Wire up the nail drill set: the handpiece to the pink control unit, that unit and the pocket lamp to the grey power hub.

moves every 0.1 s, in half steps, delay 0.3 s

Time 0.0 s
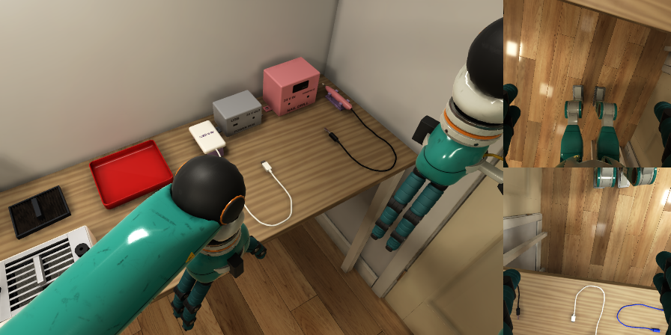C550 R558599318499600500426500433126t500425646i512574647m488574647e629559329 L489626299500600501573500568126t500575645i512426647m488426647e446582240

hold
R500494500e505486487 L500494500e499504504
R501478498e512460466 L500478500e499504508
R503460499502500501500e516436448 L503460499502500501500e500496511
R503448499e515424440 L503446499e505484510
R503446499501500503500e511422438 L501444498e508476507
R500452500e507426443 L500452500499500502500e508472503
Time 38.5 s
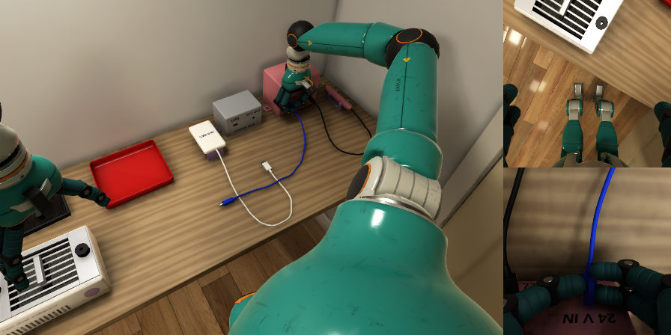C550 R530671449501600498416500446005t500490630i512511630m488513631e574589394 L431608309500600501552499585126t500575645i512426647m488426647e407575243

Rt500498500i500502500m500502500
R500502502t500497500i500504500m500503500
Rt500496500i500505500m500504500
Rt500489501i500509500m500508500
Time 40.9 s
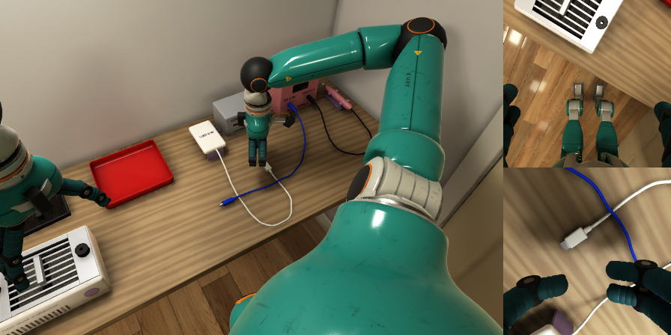C550 R501661394501600500502500400032t500475630i512524631m488524631e574584393 L431608308500600501552500585126t500575645i512426647m488426647e407575243

R456500431500458502500
R469502452500470502500
R482502471498484500500
R493500486498494500500
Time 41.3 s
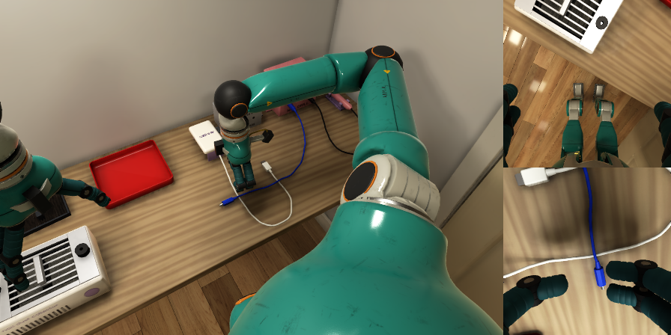C550 R489661375501600501539500408032t500475630i512524631m488524631e562601398 L431608308500600501552499585126t500575645i512426647m488426647e407575242

R499500496500498500500
R500500500
hold
R500504502
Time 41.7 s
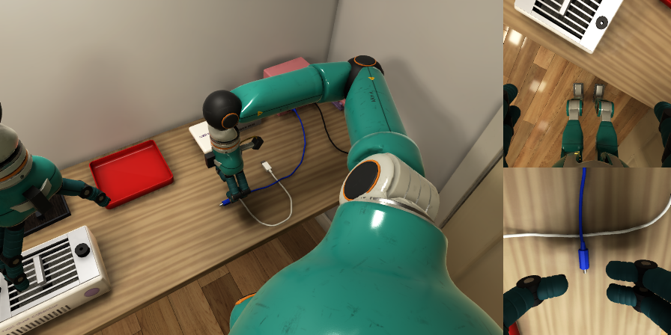C550 R486661370500600500549500413032t500475630i512524631m488524631e555607399 L431608308500600501552499585126t500575645i512426647m488426647e407575242

R499520504
R501540504
R501556506498500500500
R501562506498500502500
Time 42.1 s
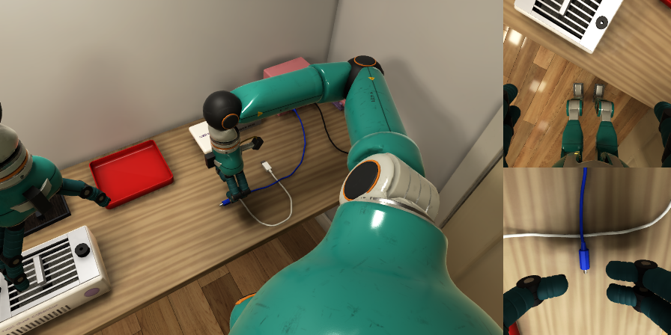C550 R486662370500600501549500413032t500475630i512524631m488524631e555607399 L431608308500600501552499585126t500575645i512426647m488426647e407575242

R501554504
R502540502
R500526500
R500518500
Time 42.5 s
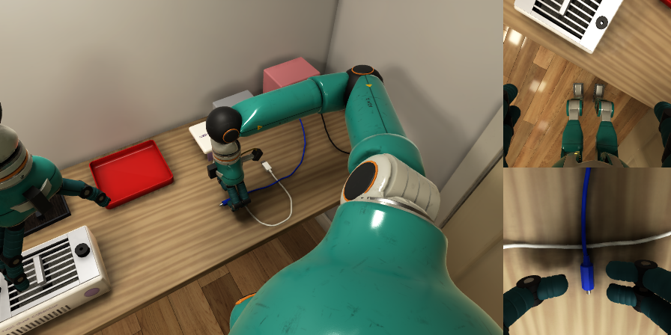C550 R486674371500600499549499413032t500475630i512524631m488524631e556612398 L431608308500600501552499585126t500575645i512426647m488426647e407575242

R500510500
hold
hold
Rt500503500i500497500m500497500
